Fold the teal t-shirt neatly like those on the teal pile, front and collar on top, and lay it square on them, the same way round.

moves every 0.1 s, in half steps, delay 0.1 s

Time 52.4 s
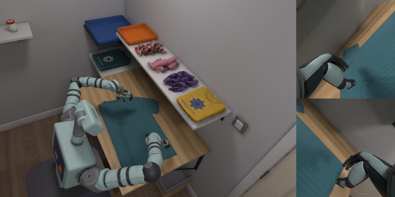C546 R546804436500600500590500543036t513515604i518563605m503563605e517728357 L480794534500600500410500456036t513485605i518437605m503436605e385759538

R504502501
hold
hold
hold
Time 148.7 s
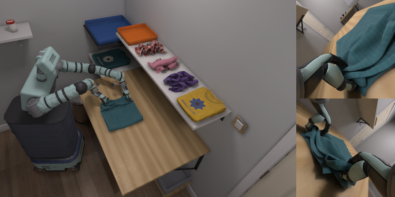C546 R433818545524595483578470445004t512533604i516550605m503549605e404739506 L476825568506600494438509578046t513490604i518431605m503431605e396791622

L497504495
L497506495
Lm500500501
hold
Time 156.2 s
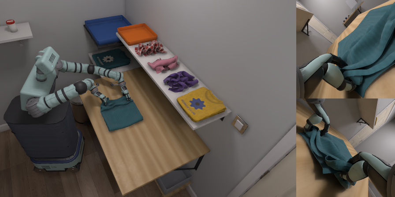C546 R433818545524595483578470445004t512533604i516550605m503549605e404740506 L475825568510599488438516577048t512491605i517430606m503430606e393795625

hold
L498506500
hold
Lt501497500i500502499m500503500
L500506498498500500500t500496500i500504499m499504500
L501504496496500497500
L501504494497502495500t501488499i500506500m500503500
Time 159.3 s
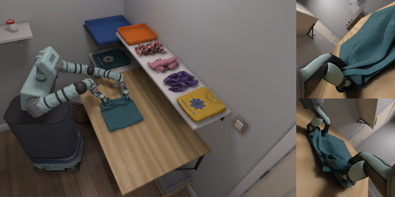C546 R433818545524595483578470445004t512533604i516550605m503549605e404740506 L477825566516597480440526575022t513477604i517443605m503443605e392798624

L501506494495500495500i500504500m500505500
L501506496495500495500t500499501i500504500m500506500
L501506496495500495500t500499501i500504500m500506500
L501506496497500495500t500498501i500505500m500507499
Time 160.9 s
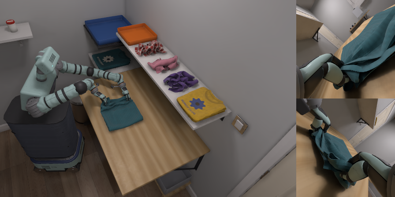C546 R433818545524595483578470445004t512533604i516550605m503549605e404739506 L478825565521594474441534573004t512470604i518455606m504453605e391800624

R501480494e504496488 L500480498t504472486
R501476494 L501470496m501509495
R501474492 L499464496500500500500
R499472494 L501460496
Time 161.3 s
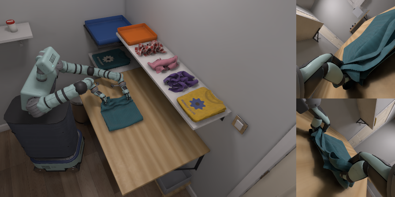C546 R433815544524596483578470445004t512533604i516550605m503549605e404737504 L478822564521594474441534574003t512470604i518454606m503454605e391799624

R499472494 L501460496t504472487
R499472492 L501460496
R501472492 L501462494
R501474492 L501464494m500510495
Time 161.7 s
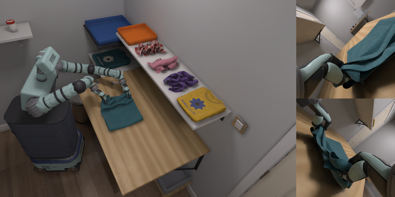C546 R434809543524596483578470445004t512533604i516550605m503549605e403733502 L479814564521594474441534574003t512469604i518454606m504454605e393795624

R501478494 L501468496i498523488
R499480494 L498474498
R499486496 L498482498i498523489m499510495
L498490498t504472486
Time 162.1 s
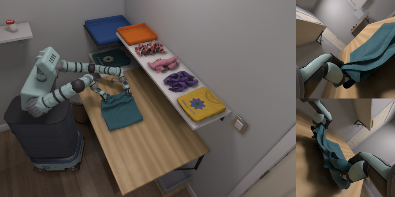C546 R434804542524596483578470445004t512533604i516550605m503549605e402729500 L480807563521594474441534574003t512469604i518454606m505454605e395791624

hold
Li497524488
hold
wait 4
R499490496500500498500 L497490495
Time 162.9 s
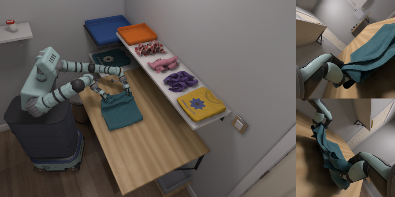C546 R434804542524595483578470445004t512533604i516550605m503549605e402729500 L480807563521594474441534574002t512469604i519455606m503454605e395791624

R499482494 L497480493
R497474492 L497474493498500500500
R497470492 L497470492
R497468490498500498500 L499466490498500498500
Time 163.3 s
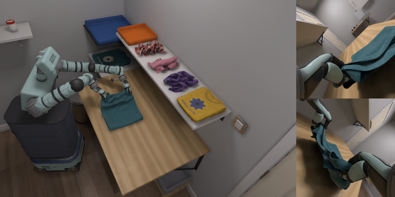C546 R434800541525595483578470445004t512533604i516550605m503549605e401727499 L480803562521594473441534573002t512469604i519455606m503454605e395789624

R497464490 L499464490498500498500
R497460490498500498500 L497462490496500497500
R498456488 L497458490497500495500
R498454486498502498500e492480483 L498456488497500495500
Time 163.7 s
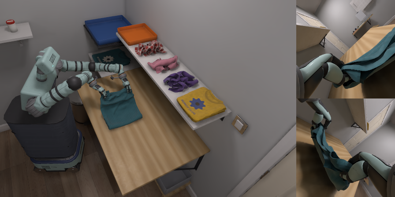C546 R434792539526595482577468445004t512533604i516550605m503549605e399721496 L480795560523593471442537572002t512469604i519455606m503454605e397786624

R498454486497502495500 L496454485496500497500
R498452486 L496452485496500497500
R498448486496500497500 L498450488495500495500
R498448486497500495500 L498448486495500495500
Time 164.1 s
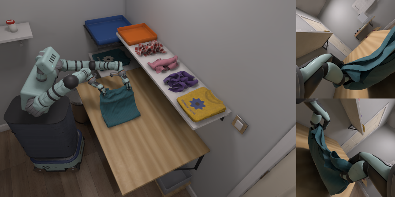C546 R434781536528594480576465446004t512533604i516550605m503549605e394714492 L480784557525591468443541571002t512469604i519455606m503454605e399781623

R498448486497500495500 L498448486495500495500
R498448486497500495500 L498448486495500495500
R498446486497500495500 L496448485493500495500
R498446486497500495500 L496448485493500495500
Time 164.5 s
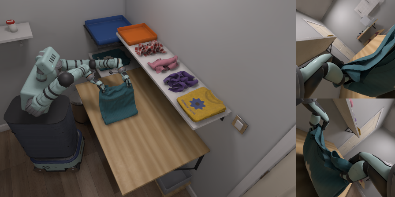C546 R435771533531592478575462447003t512534604i516550605m503549605e391709490 L480775555528589464444545569002t512469604i519455606m503454605e400778622

R496448485497500495500 L498448486495500495500
R498448486497500495500e486484482 L498448488495500493500
R498450486497498493500 L495452489493498493500
R498452484497496493500 L493452493493494495500
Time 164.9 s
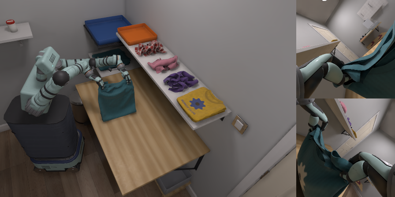C546 R435760530534591476574458448003t512534603i516550605m503550605e386703486 L480764552532586460446551567002t512469604i519455606m503454605e401774620

R498456484497494495500 L492456499495492495500
R499470490 L494472499
R499488496498498498500 L496488499498498498500
hold
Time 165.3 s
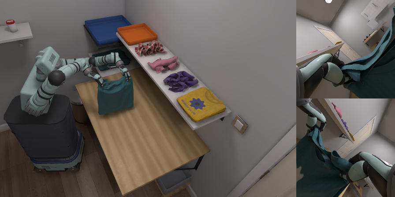C546 R435753528538589476575455451003t513534603i516550605m503549605e382699482 L479757551535584459445554563002t512469604i519455606m503454605e401771620

R498498500500500500500
hold
L496496497
hold
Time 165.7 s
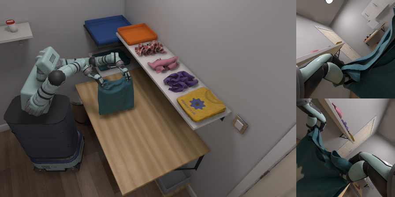C546 R435753528538589475575455451003t513534603i516550605m503549605e382699482 L480757552536584459445555563002t512469604i519455606m503454605e401771621

hold
hold
hold
hold
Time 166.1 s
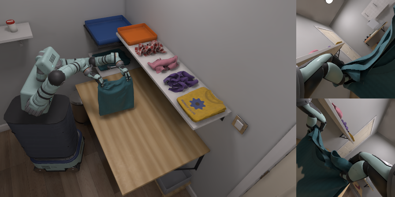C546 R435753528538589475575455451003t513534603i516550605m503549605e382699482 L480757552536584459445555563002t512469604i519455606m503454605e401771621

hold
hold
hold
hold
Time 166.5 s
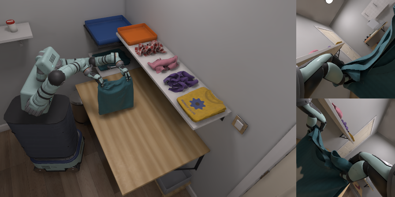C546 R435753528538589475575455451003t513534603i516550605m503549605e382699482 L480757552536584459445555563002t512469604i519455606m503454605e401771621

hold
hold
hold
hold
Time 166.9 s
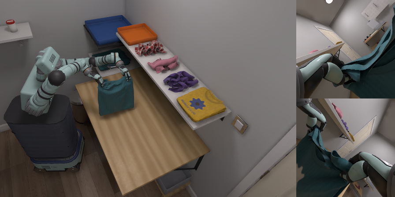C546 R435753528538589475575455451003t513534603i516550605m503549605e382699482 L480757552536584459445555563002t512469604i519455606m503454605e401771621

hold
hold
hold
hold
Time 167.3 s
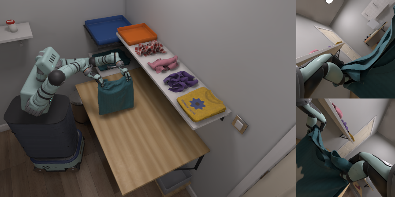C546 R435753528538589475575455451003t513534603i516550605m503549605e382699482 L480757552536584459445555563002t512469604i519455606m503454605e401771621

hold
hold
hold
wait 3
R498494498500498500500 L496494499
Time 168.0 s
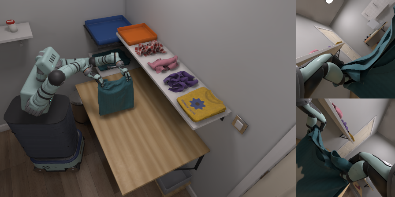C546 R435753528538589475575455451003t513534603i516550605m503549605e382699482 L480757552536584459445555563002t512469604i519455606m503454605e401771621

R499480492500494498500 L492480501498494498500
R500464486499488496500 L489464505495488495500
R500460484497484493500 L485460508495484493500
R502462484497482493500 L482464512495482493500
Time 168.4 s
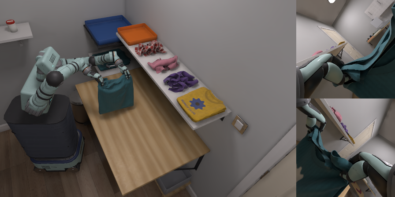C546 R436748526541588477577453457003t513534603i516550605m503549605e380698478 L479753553540582459442557558002t512469604i519455606m503454605e401770622

R504466484497480495500 L484468514495480495500
R506472485499480496500 L483472518495478495500
R506476487499478494500 L479476519495478493500
R508480489499476494500 L477482521497478493500
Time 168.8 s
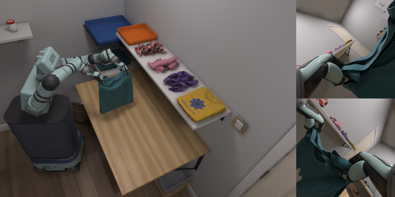C546 R437742523547586483581450470003t514534603i516550605m503549605e378697469 L475746557550578463436562546002t511469604i519455606m503453605e399769627

R509488491499476496500 L475490523497476493500
R509494493499474496500 L475496523497474493500m501511494
R511496495499474494500 L475496523499474496500t505472486
R513498496501474494500 L473496522499474496500
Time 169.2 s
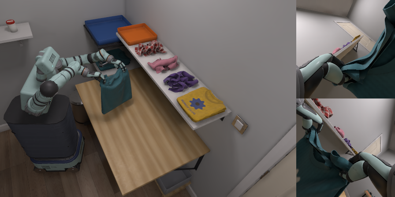C546 R440740522553584491583446487003t515534603i516550605m503549605e378699459 L471745562560575472432566532002t511469604i519455606m504453606e396770632

R513498496501474496500 L473498522499474494500
R512498498500474498500 L473498522499474496500
R514496500501474496500m501490496 L473496520499474496500
R514496500501476496500 L471496516501476496500
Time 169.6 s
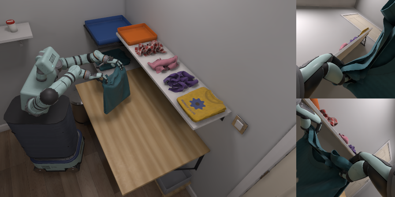C546 R444740522556583502583444503002t515534603i516550605m503548605e380705449 L465745568567572483430569517002t511469604i519455606m505453606e394771635

R512498500500476498500 L472496514501476496500
R512496502500476498500 L474496514501476496500
R512496502500480498500i501481491 L476496513500480498500
R512496504500482498500 L478496511500482500500
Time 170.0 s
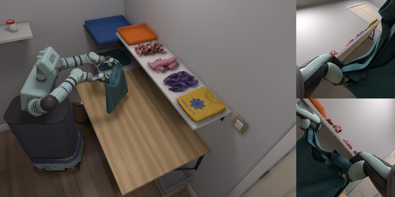C546 R447740523556582512580443518002t516535603i516550605m503547605e382710442 L460745572571570496430571504002t510469604i519455606m505453606e394771635

R512496504502482498500 L480498509500482500500
R510496503502484498500 L481498507502484500500
R506496503500488498500m501491495 L485496506502486500500
R504498503500490500500 L487496504500490500500e505494493
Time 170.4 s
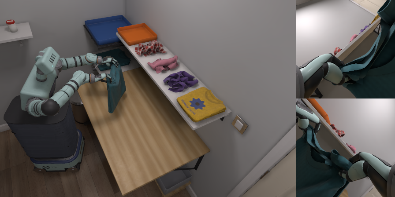C546 R450740524555581520577442528002t517535603i517550605m503547605e383714439 L456745574571570505430571495002t510469604i519456606m505453606e395771633

R502498502500492500500 L490496503500494500500
R502496502t499525487 L492496503500496500500
hold
L496496499500498500500
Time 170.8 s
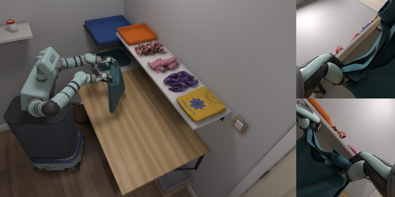C546 R451740525554582522575442531001t517535603i517550605m503547605e383715438 L455745575571570508430571492002t509469604i519456606m505453606e396771632

hold
R496496499500498500500
hold
hold
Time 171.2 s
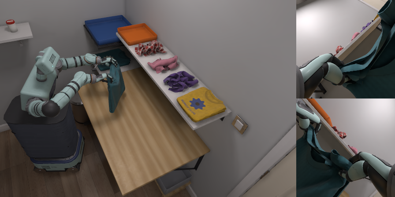C546 R451740525553582522575442532001t517535603i517550605m503547605e383716437 L455745575571570508430571492002t509469604i519456606m505453606e396771631

hold
hold
hold
R496496501 L498496502
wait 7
L496496499e510540473
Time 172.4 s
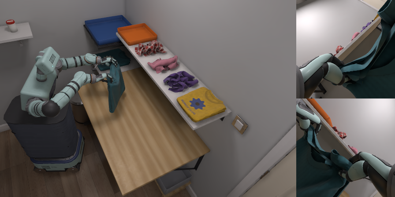C546 R451740525553582522575442532001t517535603i517550605m503547605e383716438 L455745575571570508430571492002t509469604i519456606m505453606e396771631

Le518576444
Le517584428
Le512576419
Le506568416
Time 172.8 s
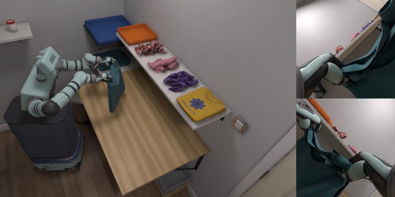C546 R451740525553582522575442532001t517535603i517550605m503547605e383715438 L455745575571571507430571492002t509469604i519456606m505453606e399783621

Le502558413
Le499550411
Le494538418
Le493520452
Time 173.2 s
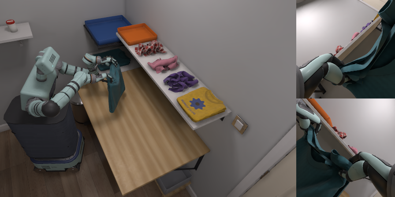C546 R451740525553582522575442532001t517535603i517550605m503547605e383715438 L455745575570571507430571492002t509469604i519456606m505453606e399798597

hold
hold
hold
hold
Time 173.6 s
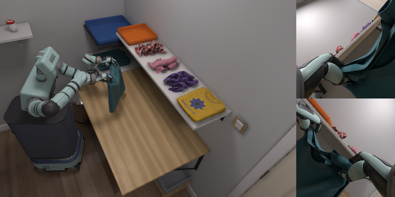C546 R451740525553582522575442532001t517535603i517550605m503547605e383715438 L455745575571570508430571492002t509469604i519456606m505453606e399798595

B499501502
B493503510
B485507523
L489494506500500498500 B476512536
